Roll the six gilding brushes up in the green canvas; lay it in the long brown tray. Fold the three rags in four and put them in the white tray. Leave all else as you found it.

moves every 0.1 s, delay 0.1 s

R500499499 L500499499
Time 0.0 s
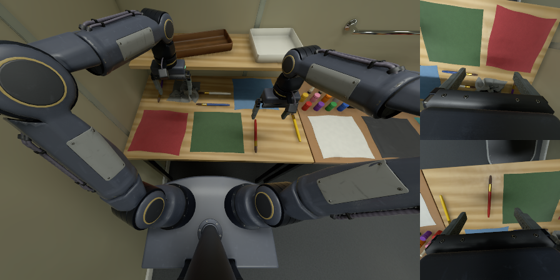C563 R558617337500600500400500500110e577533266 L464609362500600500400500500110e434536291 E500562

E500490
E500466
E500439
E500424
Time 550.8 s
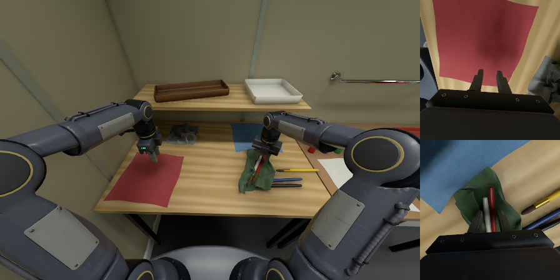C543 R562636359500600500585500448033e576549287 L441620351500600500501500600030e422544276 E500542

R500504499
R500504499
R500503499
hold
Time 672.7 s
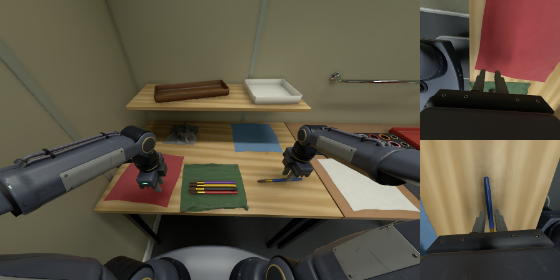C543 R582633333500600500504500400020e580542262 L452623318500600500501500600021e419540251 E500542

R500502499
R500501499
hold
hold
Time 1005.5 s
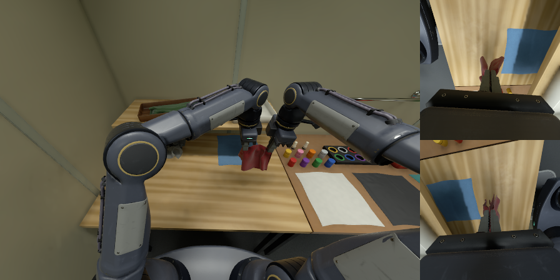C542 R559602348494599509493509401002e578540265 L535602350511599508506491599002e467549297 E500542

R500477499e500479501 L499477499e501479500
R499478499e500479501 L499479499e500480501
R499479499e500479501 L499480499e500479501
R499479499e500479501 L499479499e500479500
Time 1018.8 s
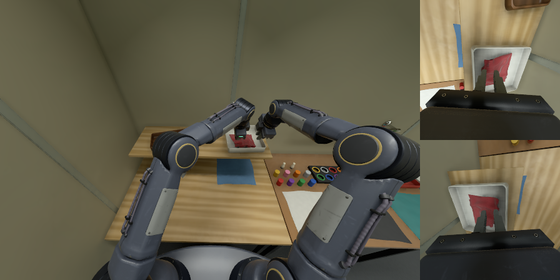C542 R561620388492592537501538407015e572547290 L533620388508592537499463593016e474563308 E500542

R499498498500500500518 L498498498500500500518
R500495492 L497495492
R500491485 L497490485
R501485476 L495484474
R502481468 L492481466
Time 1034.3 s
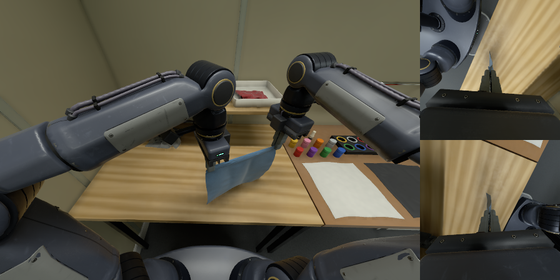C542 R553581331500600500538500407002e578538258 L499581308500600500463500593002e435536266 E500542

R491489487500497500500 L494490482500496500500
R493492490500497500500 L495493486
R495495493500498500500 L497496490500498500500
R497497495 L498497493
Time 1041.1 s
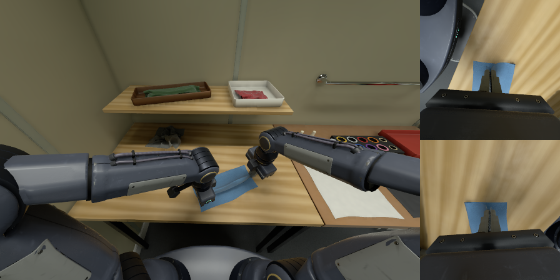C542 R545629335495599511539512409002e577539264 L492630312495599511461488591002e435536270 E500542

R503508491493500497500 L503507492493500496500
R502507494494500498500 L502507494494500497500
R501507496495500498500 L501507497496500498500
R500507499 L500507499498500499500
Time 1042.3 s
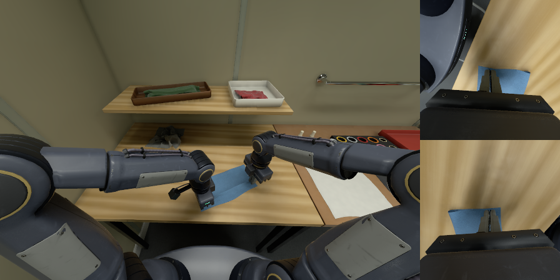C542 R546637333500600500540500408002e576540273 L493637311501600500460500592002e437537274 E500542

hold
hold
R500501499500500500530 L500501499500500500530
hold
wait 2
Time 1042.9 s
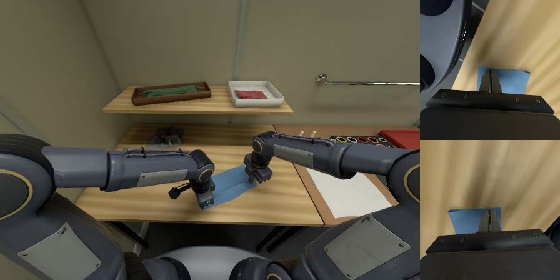C542 R546637334500600500540500408002e576540273 L493637311501600500460500592005e437537275 E500542

hold
hold
hold
hold
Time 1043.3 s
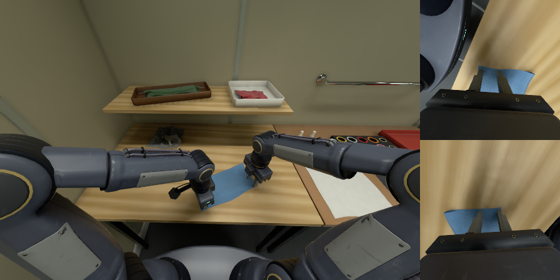C542 R546637334500600500540500408031e576540273 L493637311501600500460500592032e437537275 E500542

hold
L500501498
hold
L500501498
hold
R500501498
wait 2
R500498499 L500499498
R500495499 L500495498
R499491499 L500491498
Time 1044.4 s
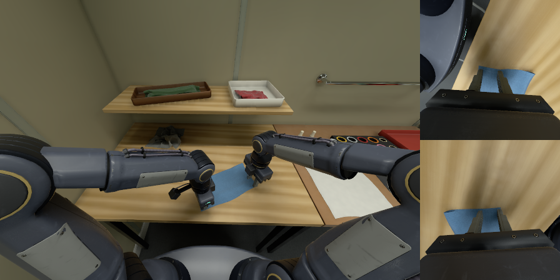C542 R546637333500600500540500408032e576540272 L493637310500600500460500592032e437537274 E500542

R499488498 L500488499
R499491498 L500491499
R500496499
hold
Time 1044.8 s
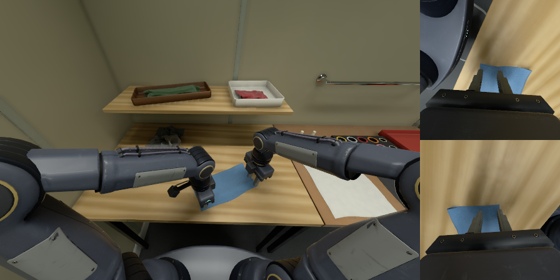C542 R545633333500600500540500408032e576539270 L493633310501600500460500592032e435537272 E500542

hold
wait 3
L499501499
hold
L500500500
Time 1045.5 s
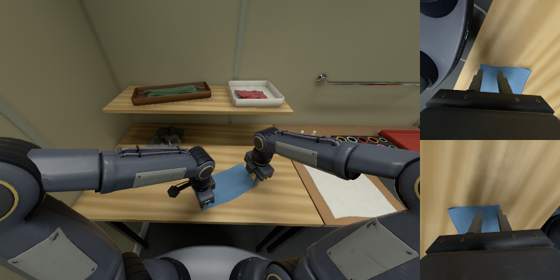C542 R546633333500600500540500408032e576539270 L493634310500600500460500592032e436537272 E500542

hold
hold
R499495499500504500508 L500495500500505500508
R498491498500509500500 L500491502500510500500
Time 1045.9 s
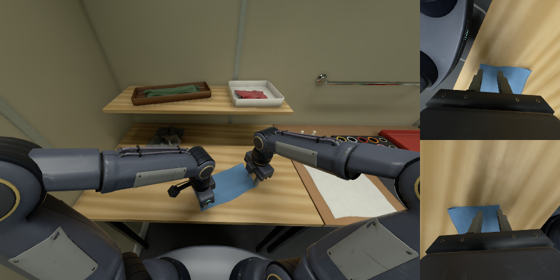C542 R545633333500600500537500407032e576539270 L493633311500600500463500593032e435537272 E500542

R497490497500514501500 L501490505501514499500
R497491496500518501500 L502491510501517499500
R495492495500519501500 L502492514500518499500
R494492493500518501500 L502492517500519499500
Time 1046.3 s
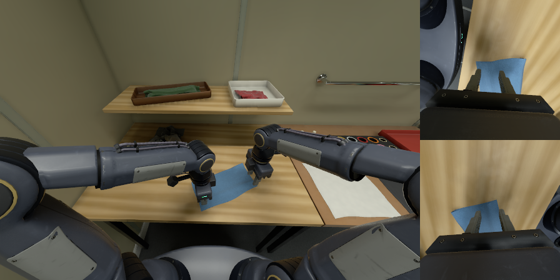C542 R544629332499600500514500401040e576539267 L494629315502600500486500599040e435537274 E500542

R493492492500518501500 L502492519500519499500
R492493492500519501500 L503493520500519500500
R492494492500519500500 L503495520500518500500
R492495491500518500500 L504495520501518499500
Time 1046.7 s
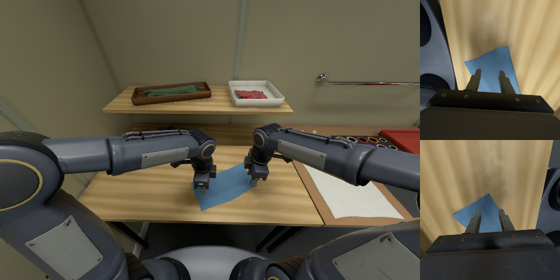C542 R541626329498600500486500401040e576538264 L495626324502600499514501599040e436539279 E500542

R491496491500518501500 L504496518501519499500e506503511
R491498492500519501500 L504498516500519499500
R490499492500519501500 L505499514500519499500
R489500493501519501500 L506500512500518499500
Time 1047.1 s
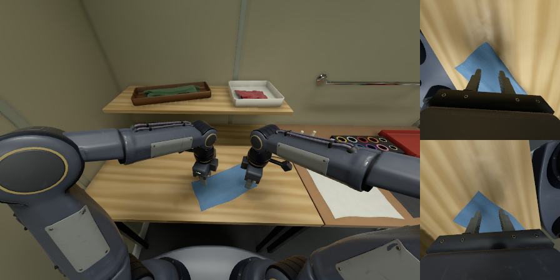C542 R537625326497600501459500409040e576538262 L497625331503600498541500591040e438540285 E500542

R489500492501519501500 L508500511500519499500
R488501492501518501500 L509501510499519499500
R487501492500519501500 L510501510499519499500
R486502492500519501500 L511502510499519499500
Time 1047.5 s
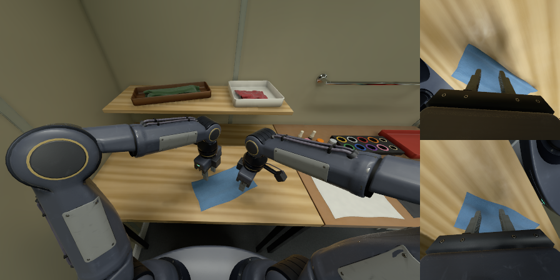C542 R532626323496600503436500423040e576538261 L501626336504600496565501576040e441543291 E500542

R486503491501519500500 L512503509500518499500
R485504491501518500500 L513504508500518499500
R485504491500518501500 L513504507500518499500
R486504493500517501500 L512504506499516499500
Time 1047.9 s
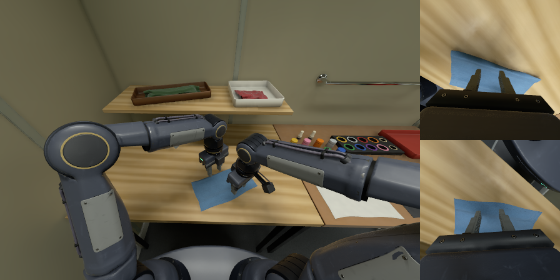C542 R527627320497600505419501441040e575538262 L506627339504600494581500558040e443546296 E500542

R488504494501514501500 L510504505499513499500
R490504494501511500500 L509504504500511499500
R493502495500507500500 L506502502500507499500
R496501497500504500500 L504501500500504500500
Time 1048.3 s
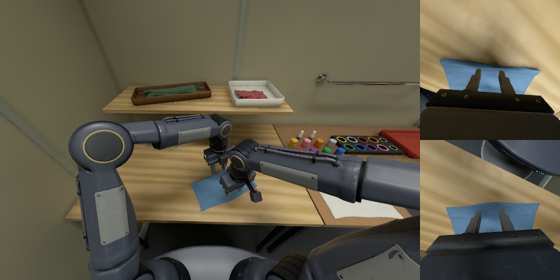C542 R522629317498600506409500459040e573537263 L510629342504600492591500541040e447550302 E500542

R498500499500502501500 L502500500500502500500
R499500499
hold
hold
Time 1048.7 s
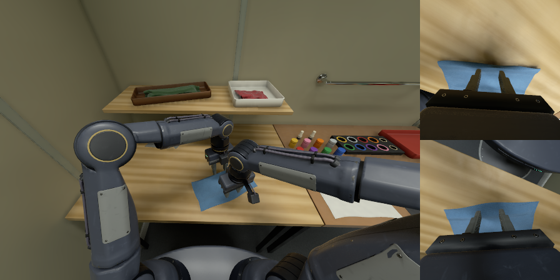C542 R521629317497600506408500460040e573537263 L511630342504600492592500540040e447550302 E500542

R499502499 L500502499501501500500
R498505499500501499500 L500505498
R498508498 L500508498501502500500
R498510498499501500500 L501511498501502501500
R498511498 L501511499501502501500
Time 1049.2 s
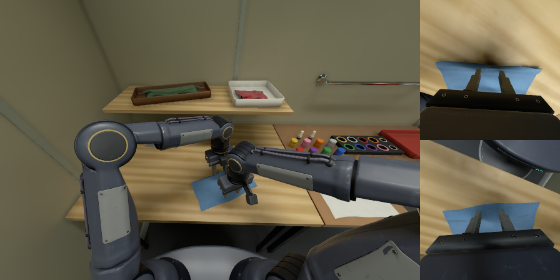C542 R521632317498600506408500461040e572537266 L511632342503600493593499538040e448550303 E500542

R499511499 L500510499
R499509499 L499508499
R500507499 L499507499
R500505499 L500505499
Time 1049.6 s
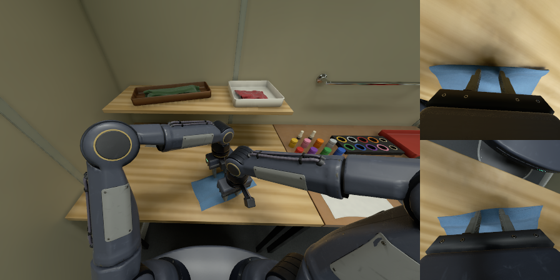C542 R520637316498600505408500462040e571537268 L511637341503600494593500536040e449551304 E500542

R500503499 L500504499
R500502499
L500503499
R500503499
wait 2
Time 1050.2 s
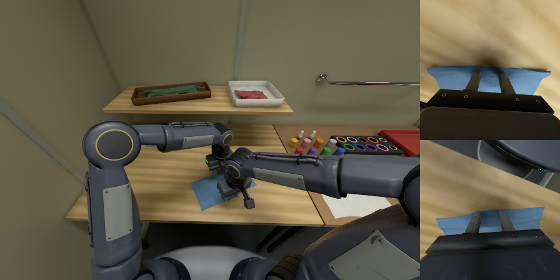C542 R520637317497600505408500462040e571538269 L511637342502600494593500536040e449551305 E500542

R500503499500500500497 L500503499500500500497
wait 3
R500503499500500499497 L500503499499500499497
hold
R500503499500500500497 L500503499500500500497
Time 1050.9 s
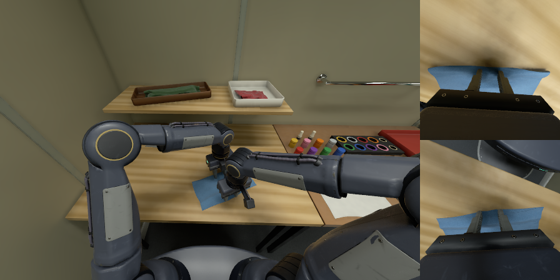C542 R520637317498600505408500462034e571537269 L511637342503600494593499536035e449551305 E500542

hold
R501503499500501500497 L500503499500500500497
hold
R500503499500500499497 L499503499499500500497
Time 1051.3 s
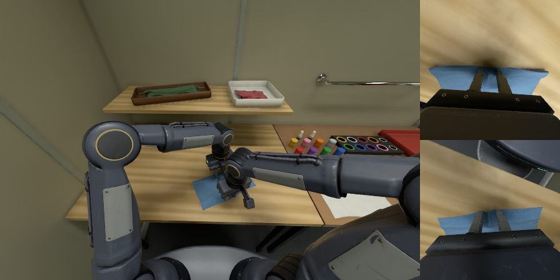C542 R520637317497600505407500462029e571537269 L511637342502600494593500536030e449551305 E500542

hold
R500503499500500500497 L500503499500500500497
hold
R501503499500500500497 L499503499500500500497
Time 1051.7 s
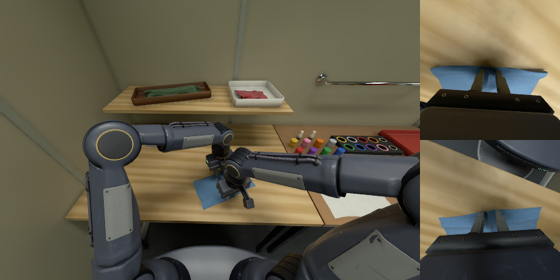C542 R520637317497600505407500462024e571537269 L511637342502600494593500536026e449551305 E500542

hold
R501503499500500499497 L499503499499500500497
hold
R500503499500500500497 L500503499500500500497
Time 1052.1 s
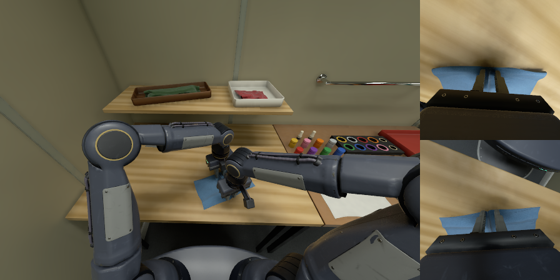C542 R520637317498600506408500462019e571537269 L511637342503600494593500536021e449552305 E500542

hold
R501503499500500500497 L499503499499500500497
hold
R501503498500500499497 L499503499500500500497
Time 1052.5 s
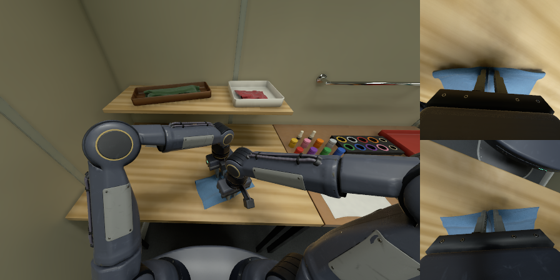C542 R520637317497600505408500462014e571538269 L511637342503600494593500536017e449552305 E500542

hold
R500503498500500500497 L499503499500500500497
hold
R501503499499500500497 L500503499499500500497
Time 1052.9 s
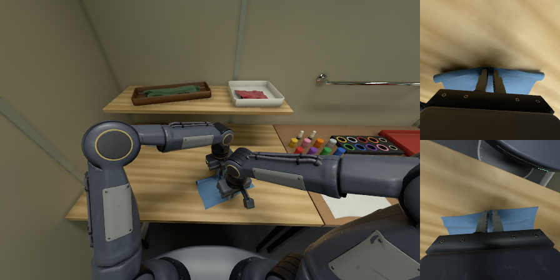C542 R520637317497600506408500462009e571537269 L511637342503600494593499536013e449551304 E500542

hold
R500503498500500499500 L499503499500500500497
hold
L499503498500500501497
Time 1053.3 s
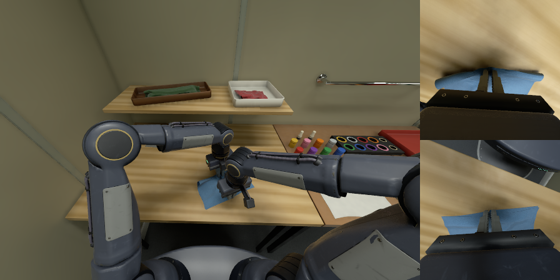C542 R520637317498600506408500462005e571537269 L512637342503600494593499536008e448551305 E500542

hold
L499503499
L499503499499500500500
hold
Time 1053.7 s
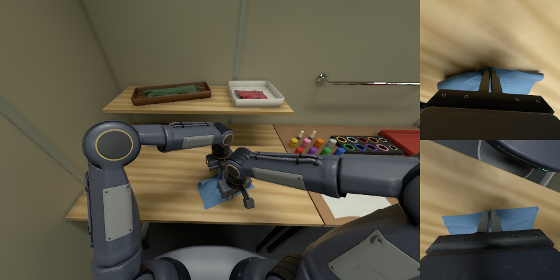C542 R520637317498600506408500462005e571537269 L511637342503600494593499536004e449551305 E500542

hold
hold
hold
R500503498500500500497 L499503499500500500497
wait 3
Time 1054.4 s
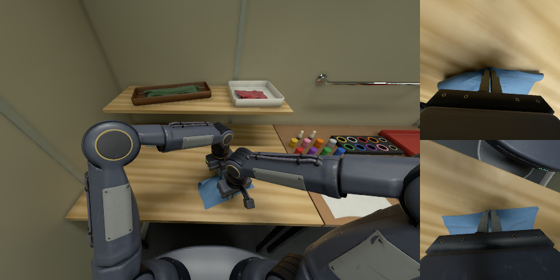C542 R520637317498600506408500462005e571537269 L511637342503600494593499536002e448551304 E500542

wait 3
R500502498
R500501498 L499502499
R500498499 L499499499
R500495499 L499496499
R499491498 L500491499
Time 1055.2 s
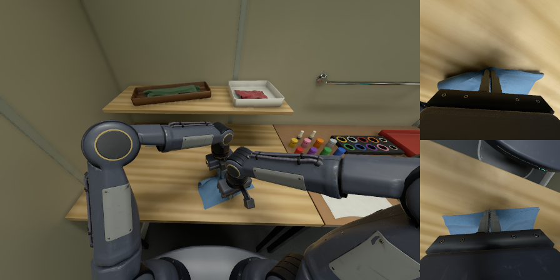C542 R520637317498600506408500462003e571537268 L511637341503600494593499536002e448551304 E500542

R499487498 L500487499
R500485499 L500485499
R500483500 L499483499
R500484499 L500483500
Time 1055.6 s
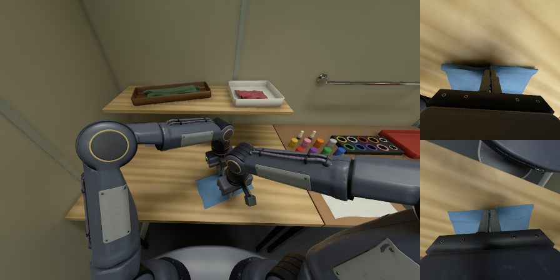C542 R520631316498600506408500462003e572537266 L511632341503600494593499536002e448550303 E500542

R499486499 L500485499
R500489499 L500490499
R500492499 L499493500
hold
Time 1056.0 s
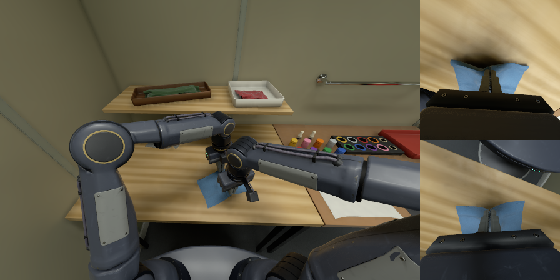C542 R520626316498600506408500462003e574537263 L511626341503600494593499536002e447549301 E500542

hold
hold
L500499499
hold
R500500499
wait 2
R500494499 L499494499
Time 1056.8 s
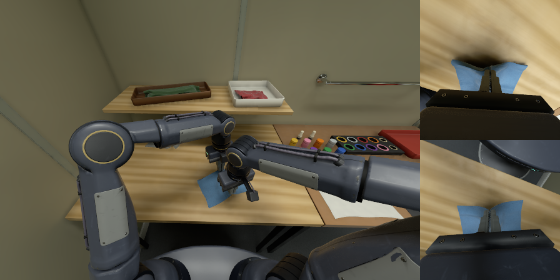C542 R520626316498600506408500462003e573537263 L511626341503600494593500536002e447549301 E500542

R500486499 L498486499
R500477499 L499477499500499500500
R501472500500499500500 L499472499500498500500
R502470500499496500500 L499470499500495500500
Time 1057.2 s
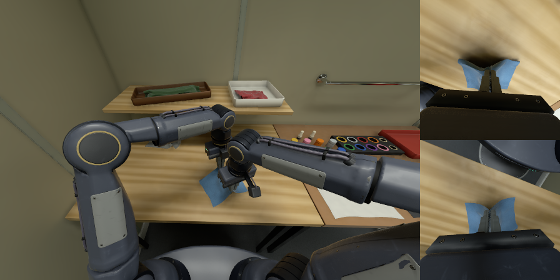C542 R521617317498600506408500461003e575537260 L511617341503600494593499538002e447547299 E500542

R505472501499493500500 L501471499500492500500
R513474506500488499500 L504474501500488500500
R522476511500484499500 L507476503500483500500
R526482513500482500500 L510482503500482500500
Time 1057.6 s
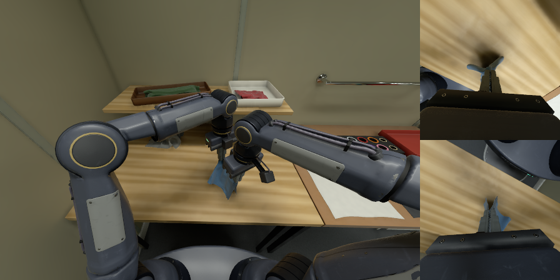C542 R526606319497600504415500447003e577538257 L512606342504600494585499553002e448546297 E500542

R527488514501481500500 L512488503501481500500
R526493515502481499500 L512493502501481500500
R523496514502481498500 L511496502502482499500
R523498515502481498500 L512498503503481498500
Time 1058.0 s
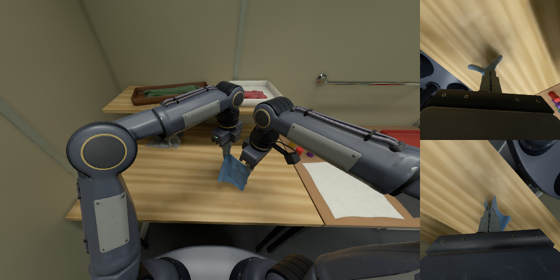C542 R537602326496600505434501425003e578538255 L517602344506600497567498575002e453546296 E500542

R522498515503481499500 L513498502502481498500
R523498516503481499500 L514498502502482499500
R523498517503482499500 L514498502502482499500
R522499517502482498500 L515498502503482499500
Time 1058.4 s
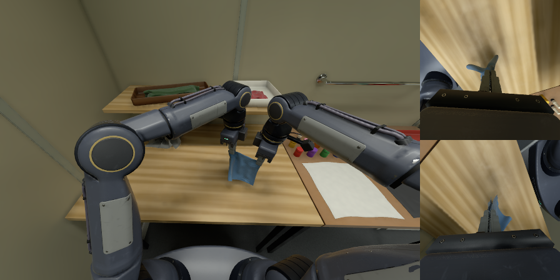C542 R547602333496600508457505410003e578538256 L524602345508600502544495590002e457546296 E500542

R523499518502481498500 L516498502503481499500
R522499518503482499500 L516499502502482499500
R520499517503483499500 L515499502502484498500
R516499514502486499500 L513499501502486499500
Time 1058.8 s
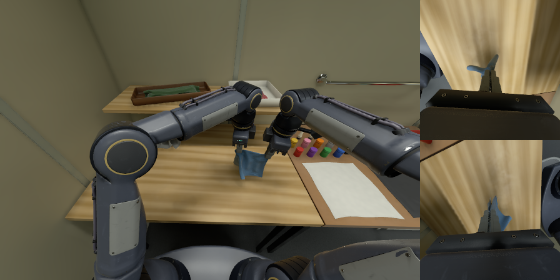C542 R557602341495599510482509402003e577538259 L531601346508599508519491598002e463546295 E500542

R512499511501489499500 L510499500502489499500
R509499508501492499500 L507500500501493499500
R505499504501495499500 L504499500501496500500
R502499501 L502499500500497500500
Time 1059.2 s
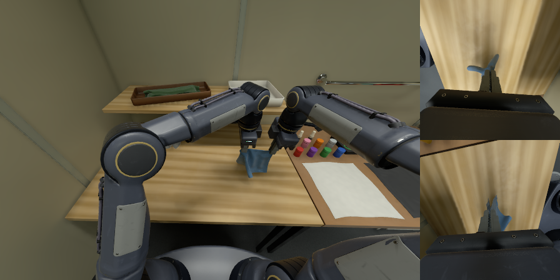C542 R561602345495599510494510401003e577538261 L534601346508599510507489599002e466547294 E500542

hold
hold
hold
hold
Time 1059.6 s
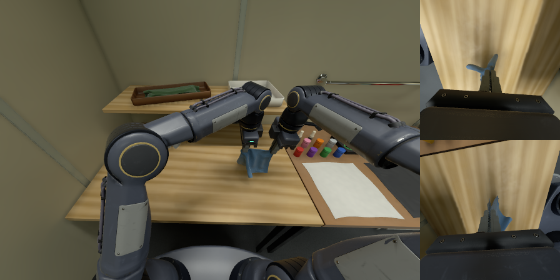C542 R561601345495599510495510401003e577538261 L535601347508599510505489599002e466547295 E500542

hold
L498499498
R498498499
hold
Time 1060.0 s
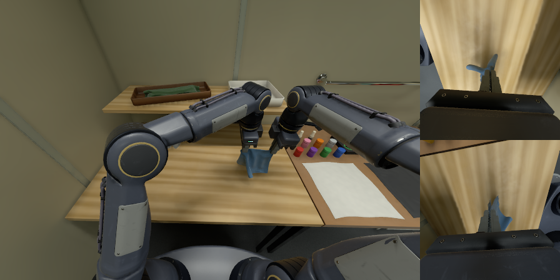C542 R561601345495599510495510401003e577538261 L534601346508599510505489599002e466547294 E500542

hold
hold
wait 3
R497499492 L496499492499500500500
R495499483498500500500 L494499483
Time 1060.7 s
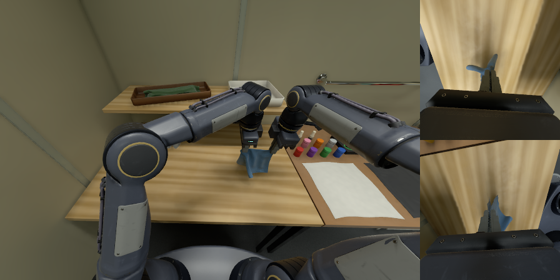C542 R561601345495599510494510401003e577538261 L534601346508599510506490599002e466546294 E500542

R492499473497500500500 L491499473497500500500
R490500467496500500500 L490500467496500500500
R490501466495500500500 L490500466495500501500
R492501468494500500500 L492501468495500501500
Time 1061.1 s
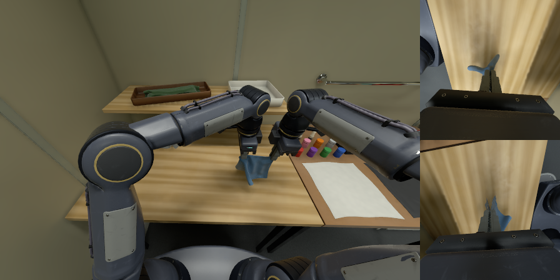C542 R557601333495600506494506400003e579538252 L531601335508600506506494600002e459542288 E500542

R495502473494500501500 L495503473494500500500
R498504478495500501500 L497504478494500500500
R499508482494500500500 L498508482494500501500
R499511485494500500500 L499511485494500501500
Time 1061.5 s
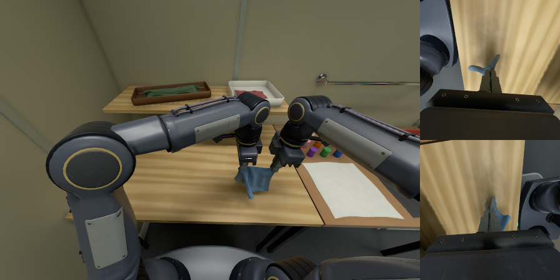C542 R556603323494600498494498400003e580539248 L529603324507600497506502600002e457541287 E500542

R500512491494500500500 L499513491494500500500
R500512498495500500500 L499512498495500500500
R499512506495500500500 L499512506496500500500
R499511512496500500500 L500511512496500500500
